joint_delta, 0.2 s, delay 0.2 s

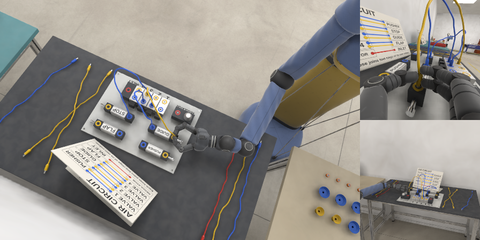R joints 6 5 -4 84 69 -14 89, 742 -586 81, 41 -90 -15, -91 -42 6, 3, tips 0 -15 158, 15 8 161, -15 13 160. Torso joints 921. Base. Camera 1057 -478 1251, -32 -10 -94, -56 82 10

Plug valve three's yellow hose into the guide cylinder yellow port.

R500500500498500501502522t500491501i500515499m500509501 B500500500
